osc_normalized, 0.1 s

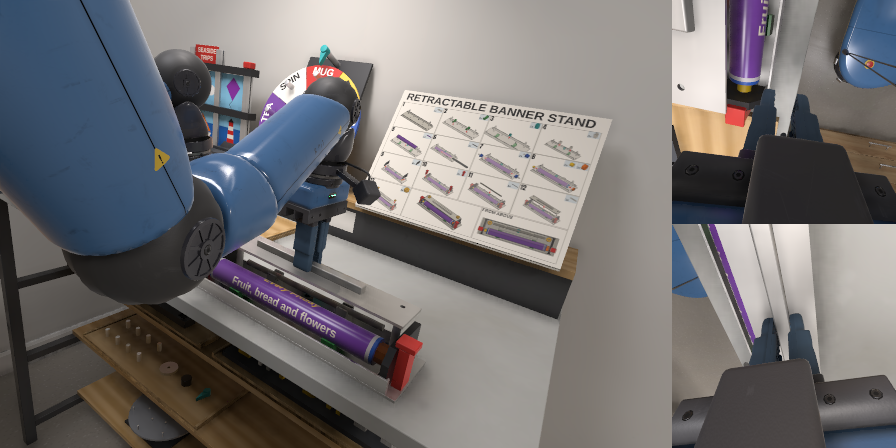R 555 -108 1013, 0 1 -100, 100 -2 0, 13. L 468 41 1019, 10 -4 -99, -99 2 -10, 19. Base. Camera 109 -406 1258, 82 48 -32, 54 -83 15

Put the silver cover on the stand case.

[0.002, 0.006, -0.002, -0.014, 0.002, -0.013, 1.00, 0.000, 0.000, 0.000, 0.000, 0.000, 0.000, 0.60, 0.000, 0.000, 0.000]
